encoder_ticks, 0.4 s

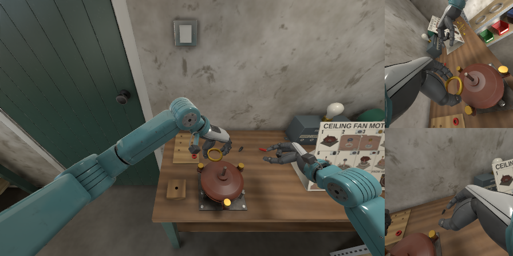R joints -7 37 6 130 31 -55 74, 461 -276 202, 43 63 -65, 82 -57 0, 20, tips 15 22 124, 15 72 125, 6 44 74. L joints 60 6 -57 89 55 -76 -8, 465 -84 201, 0 0 -100, -31 95 0, 52, tips 15 -11 124, 24 -78 126, 6 -78 125. Torso joints 350. Base. Head 0 43. Camera 137 0 631, 73 0 -68, 0 -100 0
1969,2464,2115,3530,2396,1424,2889,20,15,22,124,15,72,125,6,44,74,2729,2113,1404,3055,2676,1186,1959,52,15,-11,124,24,-78,126,6,-78,125,350,0,0,2048,2047,2537

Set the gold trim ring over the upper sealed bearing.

1969,2464,2115,3530,2396,1425,2889,21,15,22,124,15,71,125,6,44,74,2731,2059,1375,2980,2770,1195,1774,37,16,-19,124,23,-74,125,6,-77,125,350,0,0,2048,2046,2536
